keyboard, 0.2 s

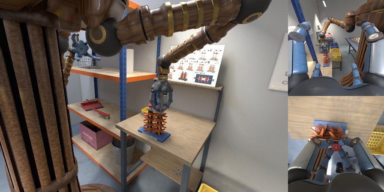R 116 299 774, 0 100 -1, 20 -1 -98, 29, tips 0 -24 179, 25 0 179, 0 25 180, -24 0 179. L -407 -54 999, 73 -4 -69, -53 -67 -52, 195, tips 0 110 179, 110 0 179, 0 -110 179, -110 0 179. Base. Camera 495, 1 28 96, 100 -4 0

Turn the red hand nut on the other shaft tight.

R> e13 x17 thumb 0 11 -7 index -16 0 -9 middle 0 -16 -10 ring 16 0 -9
